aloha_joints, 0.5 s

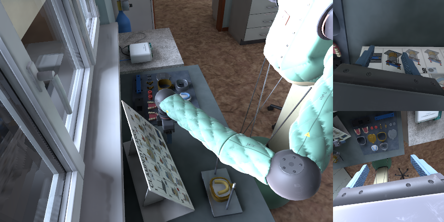R joints 100 61 -68 114 108 -115 59, 634 -334 609, 0 0 -100, 0 -100 0, 110. L joints 68 44 -89 108 70 -82 62, 705 157 82, 0 0 -100, 5 100 0, 71. Torso joints 765. Camera 792 831 882, -9 -72 -69, -99 17 -4
[1.191, 0.761, -1.549, 1.877, 1.229, -1.427, 1.089, 0.65, 1.740, 1.057, -1.182, 1.995, 1.886, -2.012, 1.026, 1.00, 0.765]

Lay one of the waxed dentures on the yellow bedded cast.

[1.221, 0.528, -1.554, 1.739, 1.235, -1.465, 1.165, 0.65, 1.742, 1.056, -1.181, 1.996, 1.887, -2.012, 1.028, 1.00, 0.764]
